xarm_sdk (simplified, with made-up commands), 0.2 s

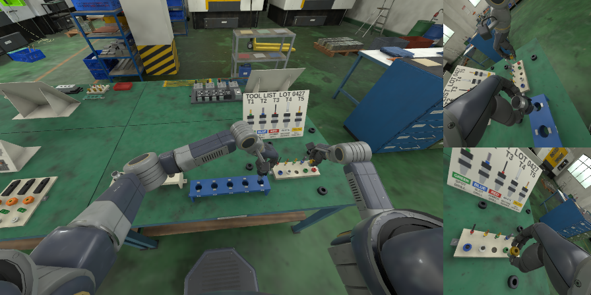R 461 -464 178, 0 0 -100, 91 -42 0, 17, tips 15 30 124, 24 63 126, 7 63 125, -10 43 56, -22 42 51. L 427 -213 219, -1 1 -100, -24 97 1, 23, tips 15 -29 124, 24 -68 125, 5 -67 125, -10 -43 56, -22 -42 51. Base. Camera 112 -11 741, 64 -6 -77, -9 -100 0
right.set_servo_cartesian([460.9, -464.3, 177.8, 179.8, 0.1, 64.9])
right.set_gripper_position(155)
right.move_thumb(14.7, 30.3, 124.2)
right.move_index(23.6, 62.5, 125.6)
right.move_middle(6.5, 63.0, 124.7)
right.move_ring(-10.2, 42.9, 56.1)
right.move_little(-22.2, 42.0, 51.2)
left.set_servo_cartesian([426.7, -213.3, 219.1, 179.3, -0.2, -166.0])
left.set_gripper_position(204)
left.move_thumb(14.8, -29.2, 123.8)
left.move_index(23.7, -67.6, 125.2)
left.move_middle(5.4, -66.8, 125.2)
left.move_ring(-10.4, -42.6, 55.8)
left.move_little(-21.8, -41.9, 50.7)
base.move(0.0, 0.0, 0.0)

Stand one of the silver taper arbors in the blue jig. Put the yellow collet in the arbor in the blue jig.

right.set_servo_cartesian([460.6, -463.7, 178.2, 179.8, 0.1, 64.9])
right.set_gripper_position(23)
right.move_thumb(15.7, 40.5, 121.5)
right.move_index(22.4, 56.5, 123.8)
right.move_middle(6.6, 59.3, 123.2)
right.move_ring(-10.3, 43.0, 55.8)
right.move_little(-21.8, 42.0, 51.2)
left.set_servo_cartesian([425.7, -226.5, 211.9, 180.1, 0.0, -170.2])
left.set_gripper_position(70)
left.move_thumb(17.7, -54.4, 114.4)
left.move_index(21.7, -54.5, 121.3)
left.move_middle(5.3, -54.6, 120.3)
left.move_ring(-10.5, -42.3, 56.0)
left.move_little(-21.4, -41.9, 50.6)
